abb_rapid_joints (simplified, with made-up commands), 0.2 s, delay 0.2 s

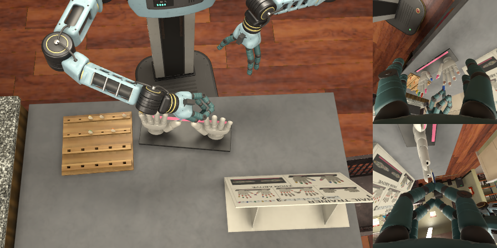R joints 94 36 -97 93 -49 44 52, 497 43 240, -1 79 -61, -97 13 18, 0, tips 19 -5 129, 19 6 130, -19 4 130, -19 -5 130. L joints 84 70 -60 139 103 -93 -74, 344 174 276, 15 -21 -96, 81 58 0, 112, tips 18 66 131, 19 -66 131, -19 -66 131, -19 66 131. Torso joints 718. Base. Camera 994 -103 1445, -35 6 -93, 16 99 0
T_ROB_R: MoveAbsJ [94.2,35.7,-97.2,93.4,-48.7,44.2,52.3], v10, fine, tool0;
T_ROB_R: g_MoveTo 0.0;
T_ROB_R: Set_thumb [18.9,-5.2,129.5];
T_ROB_R: Set_index [18.6,6.1,130.1];
T_ROB_R: Set_middle [-18.6,4.3,129.8];
T_ROB_R: Set_ring [-18.6,-4.9,129.8];
T_ROB_L: MoveAbsJ [84.2,69.6,-59.7,138.8,103.4,-93.0,-73.9], v10, fine, tool0;
T_ROB_L: g_MoveTo 111.7;
T_ROB_L: Set_thumb [18.2,66.1,131.3];
T_ROB_L: Set_index [18.6,-66.5,131.4];
T_ROB_L: Set_middle [-18.6,-66.4,131.4];
T_ROB_L: Set_ring [-18.6,66.1,131.1];
Set_torso [718.0];
Set_base [0.0,0.0,0.0];

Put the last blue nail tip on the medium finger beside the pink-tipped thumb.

T_ROB_R: MoveAbsJ [93.0,35.3,-97.6,93.1,-49.2,43.3,51.5], v30, fine, tool0;
T_ROB_R: Set_thumb [18.8,19.5,112.5];
T_ROB_R: Set_index [18.6,-31.6,98.8];
T_ROB_R: Set_middle [-18.6,-31.6,98.6];
T_ROB_R: Set_ring [-18.6,31.2,99.5];
T_ROB_L: Set_thumb [18.1,65.5,131.3];
T_ROB_L: Set_index [18.6,-66.4,131.4];
T_ROB_L: Set_middle [-18.6,-66.3,131.4];
T_ROB_L: Set_ring [-18.6,66.0,131.2];
